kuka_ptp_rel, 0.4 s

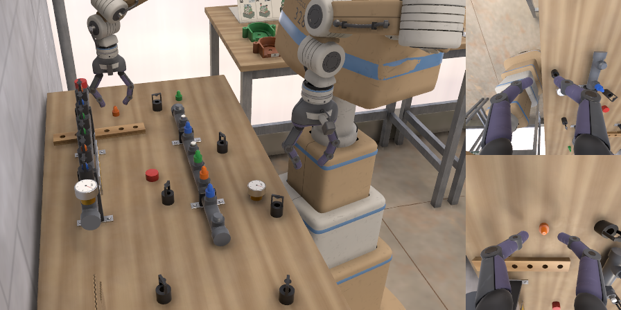R joints 91 24 -130 41 -62 29 -52, 501 -405 47, 0 0 -100, -97 25 1, 49, tips 0 -33 146, 0 32 146. L joints 121 43 -115 136 -72 12 -13, 289 271 180, 1 0 -100, 97 -24 1, 35, tips 0 26 146, 0 -26 147. Torso joints 569. Base. Camera 887 1036 840, -40 -73 -56, -88 47 1

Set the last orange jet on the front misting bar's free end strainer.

R: PTP_REL {A1 -4.20, A2 -1.32, A3 -0.55, A4 -3.35, A5 3.44, A6 0.03, A7 0.47}
R: GRIP(34.1)
R: SET_thumb({thumb_x 0.0, thumb_y 4.7, thumb_z 0.0})
R: SET_index({index_x 0.0, index_y -4.0, index_z 0.0})
L: GRIP(35.3)
